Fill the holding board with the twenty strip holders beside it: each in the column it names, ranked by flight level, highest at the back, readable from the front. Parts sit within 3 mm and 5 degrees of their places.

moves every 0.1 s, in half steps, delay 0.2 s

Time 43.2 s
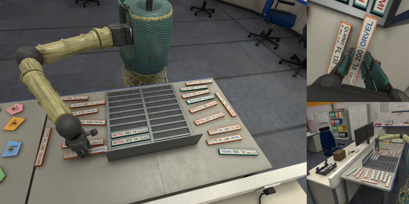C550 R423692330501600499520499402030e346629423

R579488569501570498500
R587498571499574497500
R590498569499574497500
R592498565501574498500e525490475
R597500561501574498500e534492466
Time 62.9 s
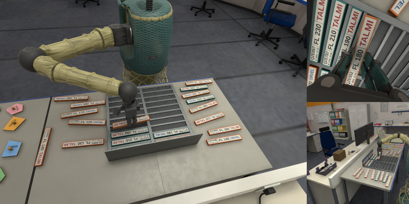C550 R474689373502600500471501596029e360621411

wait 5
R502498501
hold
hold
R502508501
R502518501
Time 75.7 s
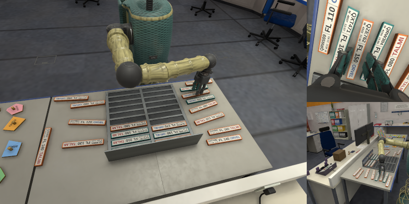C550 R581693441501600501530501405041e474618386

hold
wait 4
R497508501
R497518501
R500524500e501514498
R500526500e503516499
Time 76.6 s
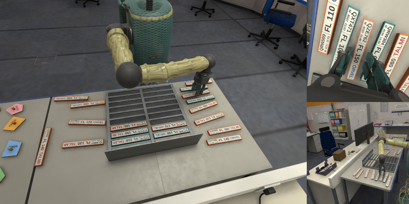C550 R580694441501600501530501405041e474619386

R500520500e501512498
R500512500e503510499
R500508500
R500506500500498500482
hold
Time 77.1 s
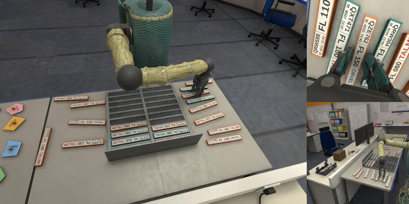C550 R581699441501600502530501405041e474622386

hold
hold
R500498500
R500492500
R500480500500500500490
R494460494e488478501
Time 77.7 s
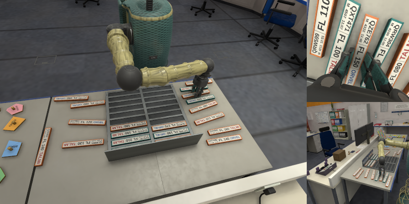C550 R581700441501600502531501405030e474623386

R484446487e476474498
R469450470500502500500e455476494
R452462449e435484490
R435478431500504500500e414494488
R423490420500504500500e397498488
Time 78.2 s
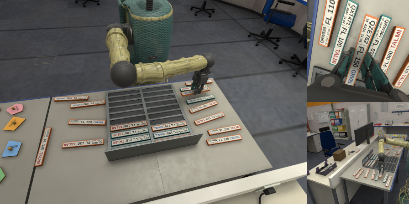C550 R576689436501600501530501405030e468617385

R416498414500504500500e391504492
R417500413499504502500e389506495
R416500412499504502500e393506502
R415500414499504502500e399502507
R416500414499504502500e400506510
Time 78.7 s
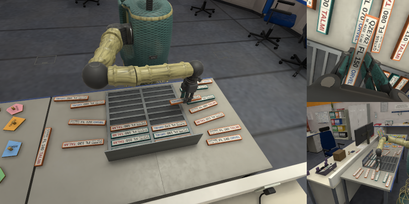C550 R554687413502600501527501404030e440617382

R422502417499504502500e408512512
R430508426e423510513
R440514438500504500500e436508513
R457516454e454514509
R470516471499502502500
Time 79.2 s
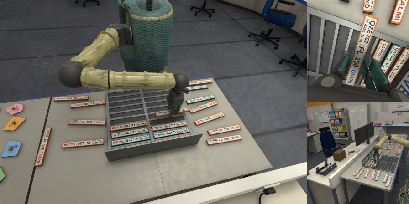C550 R533688391502600501523501403030e414620385

R483514484
R495506493
R499500497
R500500500
hold
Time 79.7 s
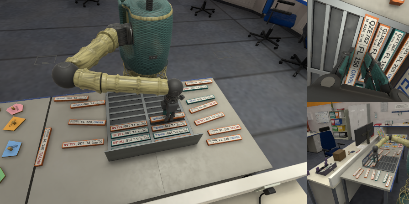C550 R527692384501600501522500402030e406622386

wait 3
R502508501
R502518501
R502524501
R500524500501500498500
R500520500e498518499
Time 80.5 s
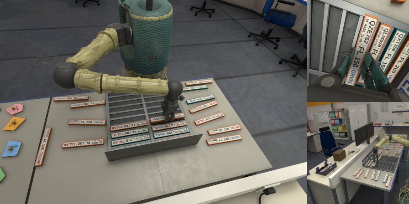C550 R527694384501600501522500402030e407623386

R500514500
R500508500
R501504503500500500510
R501500503500500500504
R500500500
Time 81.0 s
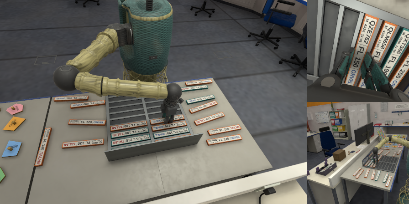C550 R527699384502600501522501402030e406626386

hold
hold
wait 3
R502492501
R502480501
R508462498e509482500
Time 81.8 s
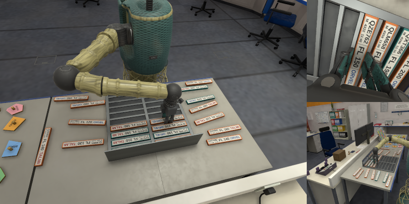C550 R527699385502600501522501402034e406626386

R520450492e517480498
R548454483500502500500e543478491
R571466472499502502507e574482485
R597482463e596494481
R614494457e611502483
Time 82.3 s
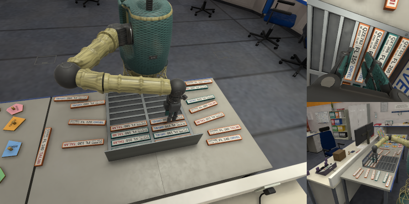C550 R530690383502600501522501402034e411621385

R622500454e620504487
R625500453498502499500e624504494
R627500453e627508500
R626500452e628508507
R623502452e628508514
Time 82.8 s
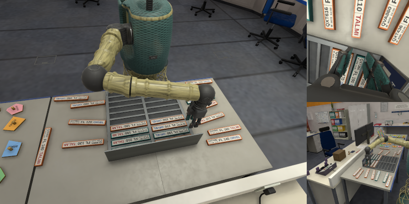C550 R562687371501600502521501402041e442621382

R619504455496502498500e625510521
R606512459e617518524
R589522466e600526524
R566526474
R546524482
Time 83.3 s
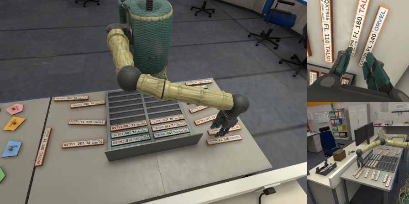C550 R595688358500600501519501402041e478624386

R524516488
R510508494498502499500
hold
hold
R500500500
